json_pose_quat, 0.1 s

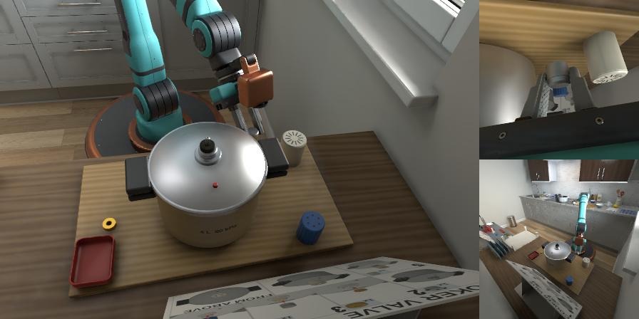R 606 58 89, 68 6 -73, -9 100 0, 27. Camera 1046 -265 614, -55 37 -75, 50 86 6
{"arm": {"position": [0.606, 0.058, 0.089], "rotation": [0.366, -0.043, 0.930, 0.016], "gripper": 0.027}}

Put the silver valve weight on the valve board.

{"arm": {"position": [0.603, 0.062, 0.041], "rotation": [0.365, -0.051, 0.929, 0.019], "gripper": 0.022}}
